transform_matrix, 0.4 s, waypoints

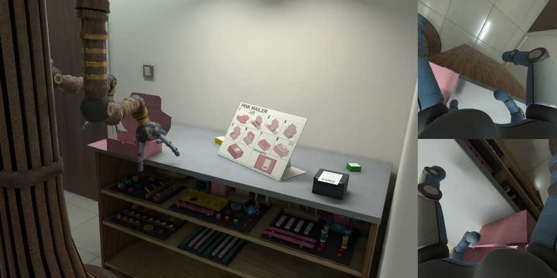R 543 -143 847, 35 -20 -91, 5 98 -19, 195, tips 0 -117 175, 140 0 160, 0 141 160, -34 0 124. L 682 346 868, 4 20 -98, 22 95 20, 176, tips 0 57 178, 141 0 160, 0 -138 161, -33 0 132. Base. Camera -819 -1173 1447, 84 46 -29, 49 -87 4
right matrix: -0.935 0.046 0.353 0.543 -0.026 0.980 -0.198 -0.143 -0.355 -0.194 -0.915 0.847; gripper: 0.195; thumb: 0.000 -0.117 0.175; index: 0.140 0.000 0.160; middle: 0.000 0.141 0.160; ring: -0.034 0.000 0.124
left matrix: -0.974 0.222 0.035 0.682 0.225 0.954 0.197 0.346 0.010 0.200 -0.980 0.868; gripper: 0.176; thumb: 0.000 0.057 0.178; index: 0.141 0.000 0.160; middle: 0.000 -0.138 0.161; ring: -0.033 0.000 0.132
base: 0.000 0.000 0.000

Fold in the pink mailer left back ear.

right matrix: -0.942 0.061 0.329 0.540 -0.046 0.951 -0.306 -0.146 -0.331 -0.303 -0.893 0.833; index: 0.140 0.000 0.161; middle: 0.005 0.131 0.167
left matrix: -0.997 0.070 0.013 0.614 0.071 0.976 0.206 0.314 0.002 0.206 -0.978 0.867; gripper: 0.177; middle: -0.001 -0.140 0.160; ring: -0.032 0.001 0.132
